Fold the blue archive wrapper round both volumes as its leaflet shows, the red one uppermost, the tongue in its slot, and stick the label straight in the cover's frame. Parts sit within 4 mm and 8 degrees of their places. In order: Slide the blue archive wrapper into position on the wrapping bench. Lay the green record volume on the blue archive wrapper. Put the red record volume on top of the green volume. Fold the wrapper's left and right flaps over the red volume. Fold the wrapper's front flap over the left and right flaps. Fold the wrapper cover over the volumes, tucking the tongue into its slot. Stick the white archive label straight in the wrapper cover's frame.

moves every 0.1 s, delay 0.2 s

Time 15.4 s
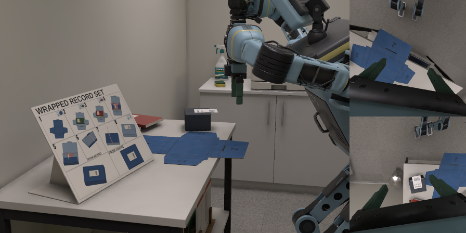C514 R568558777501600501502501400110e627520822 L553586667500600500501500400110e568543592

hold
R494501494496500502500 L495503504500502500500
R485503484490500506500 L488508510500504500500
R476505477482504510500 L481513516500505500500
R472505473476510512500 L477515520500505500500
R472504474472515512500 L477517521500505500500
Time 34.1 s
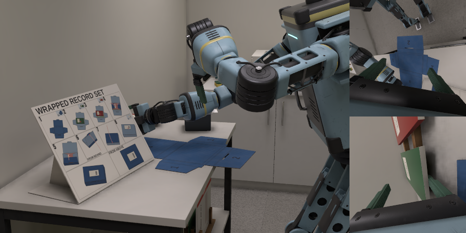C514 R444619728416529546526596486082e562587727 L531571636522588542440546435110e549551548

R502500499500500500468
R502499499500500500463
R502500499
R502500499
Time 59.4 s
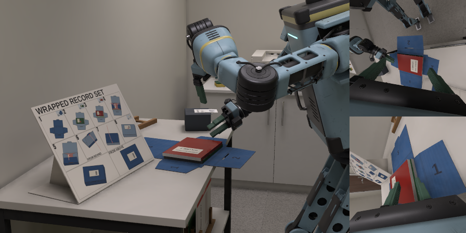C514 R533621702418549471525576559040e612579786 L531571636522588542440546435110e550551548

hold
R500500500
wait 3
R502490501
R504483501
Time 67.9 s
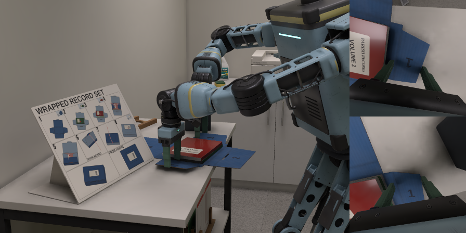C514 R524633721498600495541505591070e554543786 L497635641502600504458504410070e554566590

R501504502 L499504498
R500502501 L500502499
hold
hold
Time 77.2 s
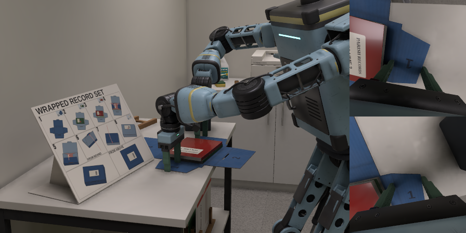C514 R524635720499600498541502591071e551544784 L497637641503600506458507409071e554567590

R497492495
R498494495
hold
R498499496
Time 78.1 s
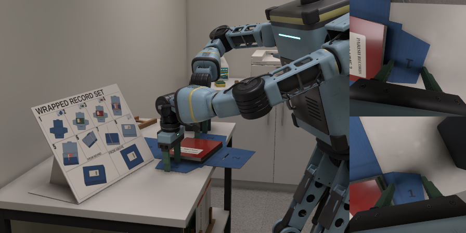C514 R524632720499600497541503591071e552542785 L497637641503600506458507409071e554567590

R497492493
hold
hold
L501500502
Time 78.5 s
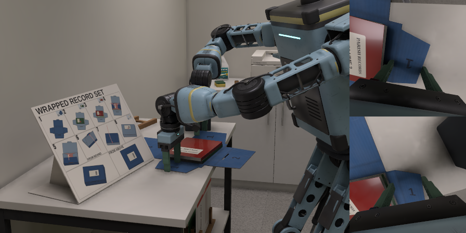C514 R523629719498600494541506591070e553541786 L497637641503600507458507410070e554567590

hold
R500500501
R503504506501500500500
R505509511502500499500
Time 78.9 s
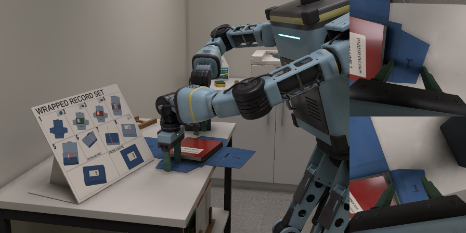C514 R523629718497600493541507591070e553541786 L497637642503600507458508410070e554567590

R505512510502500499500
R502513506
R501513502501500499500
R499510499
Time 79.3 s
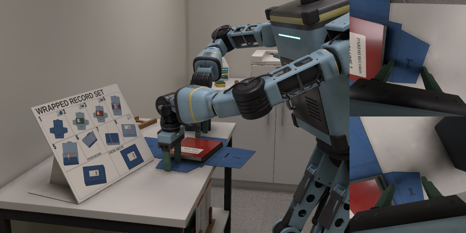C514 R525634722498600496541505591070e554543786 L497637642503600507458508410070e554567590

R498505496
R497503494
R497503493
R497502493
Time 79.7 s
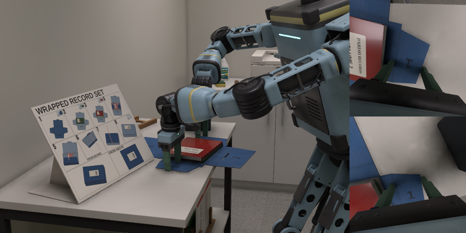C514 R525636721499600497541503591069e552544785 L497636642503600507458508410070e554567590

R497500494499500501500
R498498495
R498494495497500501500
R497490495496500502500
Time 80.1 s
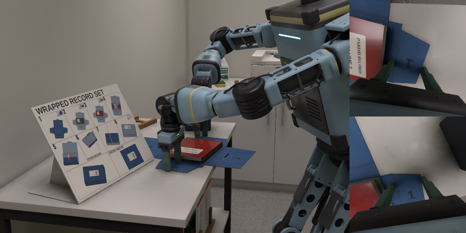C514 R524636721499600497541503591071e552544785 L497637641503600507458507409071e554567590

R497488495495500502500
R497488494495500503500
R497488493494500503500
R497489494494500502500
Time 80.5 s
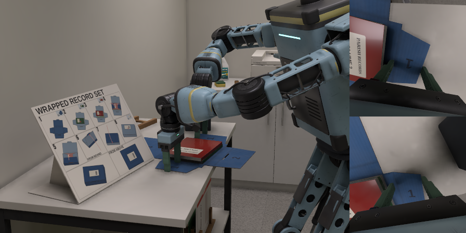C514 R524632720497600493541508591071e555543787 L497637641503600506458507409071e554567590

R500497500498500501500
R503506506501500500500
R504512508502500499500 L500500501
R502513505e497501497 L498500497
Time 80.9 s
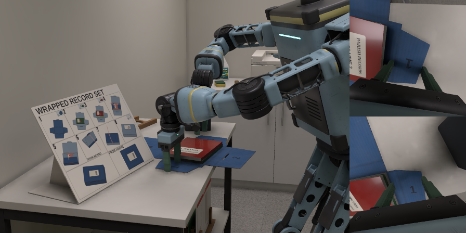C514 R524631721496599490541511591070e557542789 L497637642503600507458508410070e554567590

R500511501501500500500 L498500496
R500507499 L499501497
hold
R500501500
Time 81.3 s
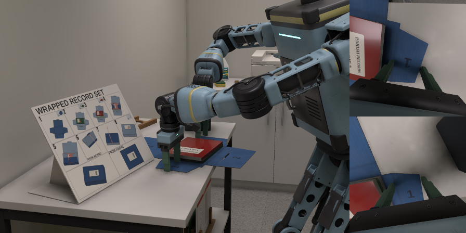C514 R525635722496600492541509591070e555543787 L496637641503600508458508410069e554567590

hold
hold
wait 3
R500502500502500499500 L501502502498500501500
R499504499505500498500 L502504504496500502500
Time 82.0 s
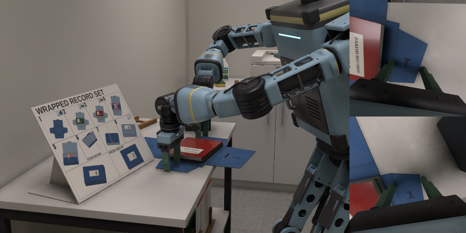C514 R525635722496600492541509591070e555543787 L496637641503600507458508410069e554567590

R499503498504500498500 L502503506497500501500
R498502497 L503502506
R498502497
R498501497 L502501504
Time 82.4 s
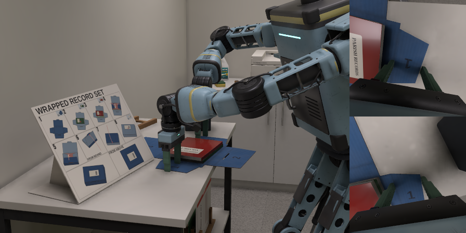C514 R525636721499600497541503591070e552544785 L497637642501600503458503409070e554567592

R498500497 L502499504
R499498498 L502498504
R499496498 L501495504
R499493498 L501492504e497494498
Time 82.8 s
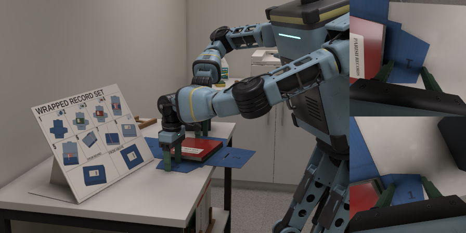C514 R525636721499600497541503591070e552544785 L497637642501600502458503409070e554567591

R498491497 L501491504e497493498
R498491497 L501491504
R498490497 L501491505
R498491497 L502491505
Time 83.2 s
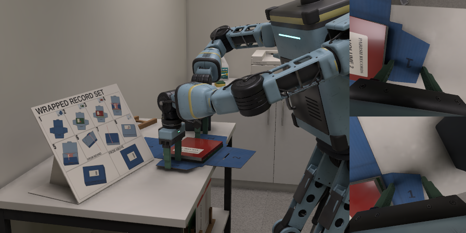C514 R524633721499600498541503591071e553542785 L497634642501600502458503409070e553565590

hold
R499498498
hold
L500499501
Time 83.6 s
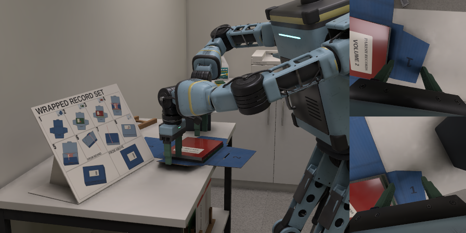C514 R524630720499600497541503591070e553542786 L498631643502600503458503409070e553564590

R501500500499500500500
R506500498495500502500
R513499496491500504500
R521499495489500505500
R528499493487500506500
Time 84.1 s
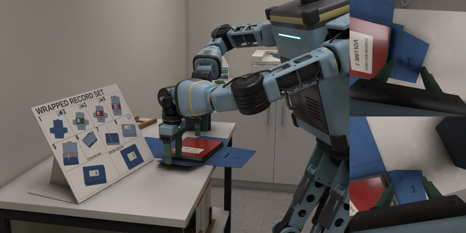C514 R526630720497600492541509591070e557542789 L498631643502600503458504409070e553564590

R531499492486500507500
R532499492486500507500
R530500493487500506500
R526501494489500505500
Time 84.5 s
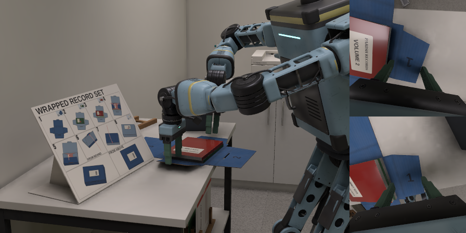C514 R538629716487595472539530587070e571542797 L498631643502600503458503409070e553564590

R520502495492500504500
R513503497495500502500
R506503499497500501500
hold
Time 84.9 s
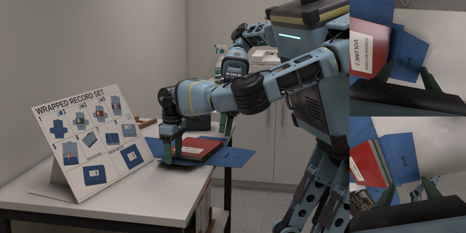C514 R549630714481589459537546581070e579542801 L498631643501600503458503410070e553564590

R500500500
hold
R500500500
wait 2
L500500501501500500500
L500499501503500499500
L500498501505500497500
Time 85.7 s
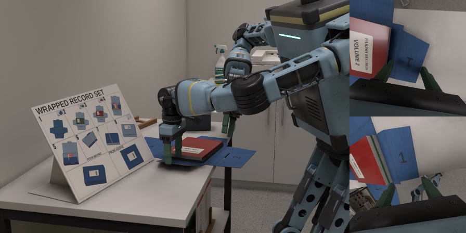C514 R550630714481588457536547580070e579542801 L498631643501600503458504409070e553564590

L500498501507500497500
L501497501509500496500
L501497501510500495500
L500497500511500495500
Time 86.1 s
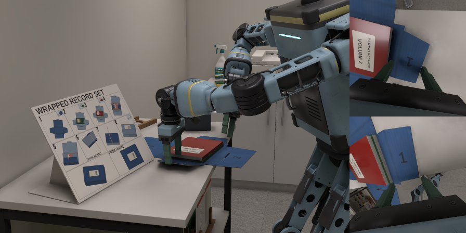C514 R550630714481588457536547580070e579542801 L497630643505599512458513410070e553565588

L500496500513500494500
L500495500514500493500
L500495500514500493500
L501496500514501494500
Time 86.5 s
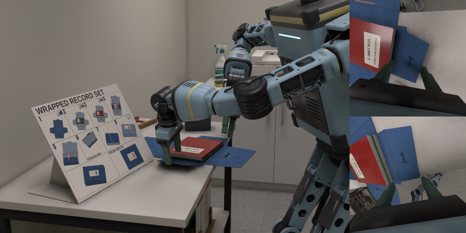C514 R550630714481588457536547580070e579542801 L497628643514594530460533414070e555567586

L501496500514500494500
L500496500514500493500
L500496500513500493500
L500497500511500495500
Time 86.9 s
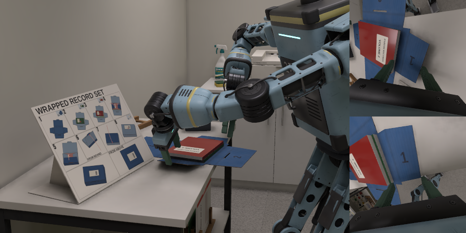C514 R550630714481588457536547580070e579542801 L497626643523584549464554424070e555568587

L500499501509500496500
L501499502506500497500
L501499502503500498500
L501500502502500499500
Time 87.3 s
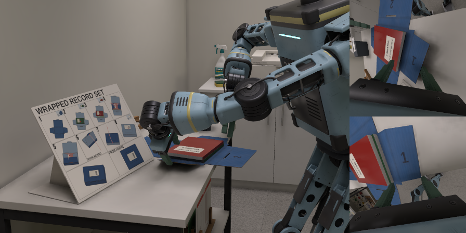C514 R550630714481588457536547580070e579542801 L497626643529573562469568434070e554568591

hold
hold
hold
hold
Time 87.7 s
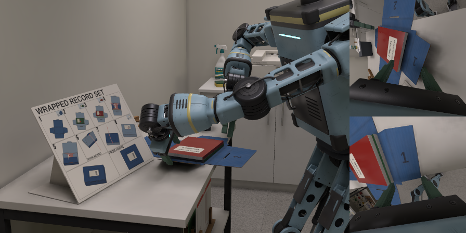C514 R550630714481588457536547580070e579542801 L498625644530571564470570436070e554568592

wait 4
R505500501500490500500
R509501502500482499500
R506503502500487499500
R503505501
R501507499
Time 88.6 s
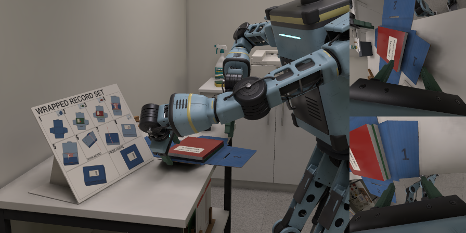C514 R552631714488588455523547585070e580541801 L498625644530571564470570436070e554568592

R500507498
R498505497
R497503496
R497502496
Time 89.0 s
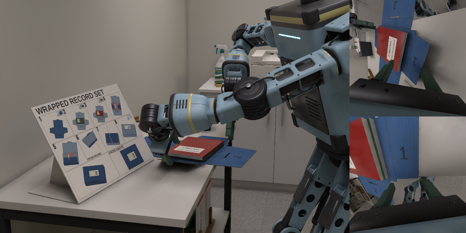C514 R552633714489588454522547585070e578542800 L498625644530571564470570436070e554568592

R498500498
R498499499
R498499498
R498497498498500501500
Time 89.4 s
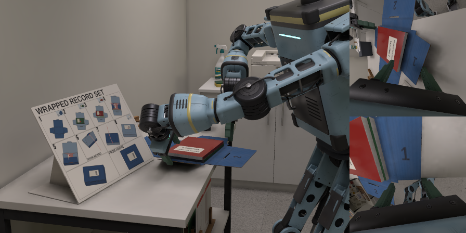C514 R551634712489588455523547585070e576543799 L498625644530571564470570436070e554568592

R498495498497500502500
R498494499496499502500
R498492499495499502500
R498492499495500502500
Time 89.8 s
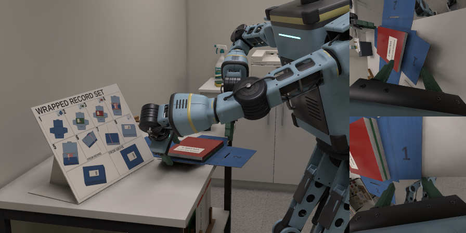C514 R551632712488587451522550584070e578542800 L498625643530571564470570435070e554568592

R497492499495500502500
R496492500496500502500
R494494500497500502500
R493496500497500501500
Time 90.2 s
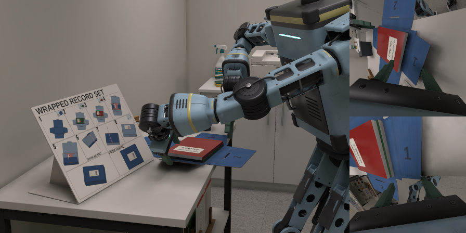C514 R550629712486583446521556580070e581541802 L498625643530571564470570435070e554567592

R492497501497500501500
hold
hold
R499500500500499500500 L500500500501500500500
